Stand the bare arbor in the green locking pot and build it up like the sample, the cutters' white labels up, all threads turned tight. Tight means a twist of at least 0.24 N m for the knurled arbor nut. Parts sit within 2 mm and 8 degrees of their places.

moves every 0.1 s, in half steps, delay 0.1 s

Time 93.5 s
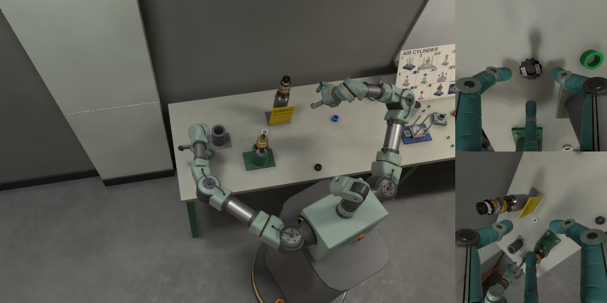C562 R604871514476587542516546413059t500462646i533519646m468519646e681849497 L475950482500600500439500579064t500540647i534480647m466480647e487883413

hold
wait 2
L502496496
hold
hold
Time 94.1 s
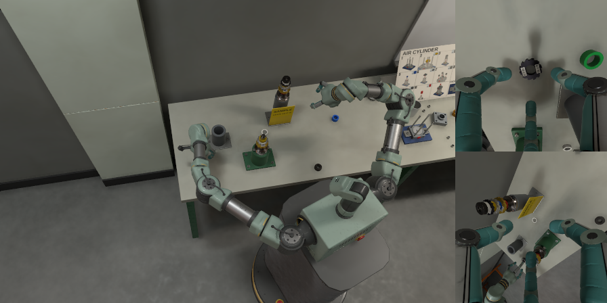C562 R604871514477588542516546413059t500462646i533519646m468519646e681849497 L475950482500600500439500579064t500540647i534480647m466480647e487883413

L502498499
L503516498
L505536496
R500498497 L505554496501502502500
L503558498
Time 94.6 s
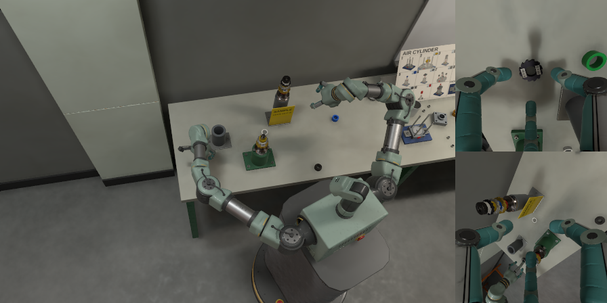C562 R604871514477588542516546413059t500462646i533519646m468519646e681849498 L476956482500600500439500580064t500540647i534480647m466480647e487887413

L503552498
L500540497
L500522497
hold
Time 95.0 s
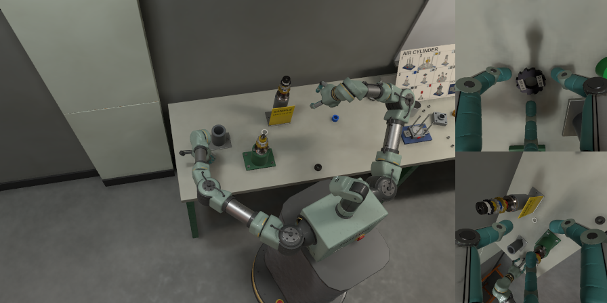C562 R604871514477588542516546413059t500462646i533519646m468519646e681849498 L476964482500600500440500580064t500540647i534480647m466480647e488892413

L503502498500500500500
Lm499500500
hold
Lt500495500i496502500m503503500
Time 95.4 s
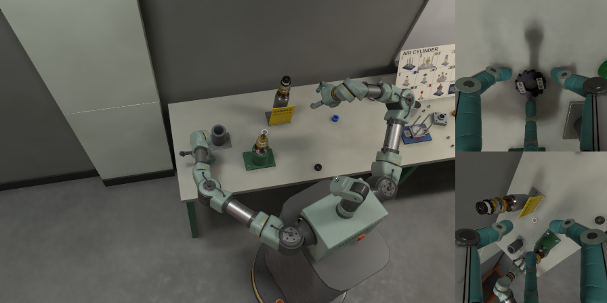C562 R604871514477588542516546413059t500462646i533519646m468519646e681849498 L476964482500600500440500580064t500540647i535480647m466480647e488892414

Lt500494500m504503500
Lt500494500i495502500
Lt500494500i495502500m504502500
Lt500494500m504502500
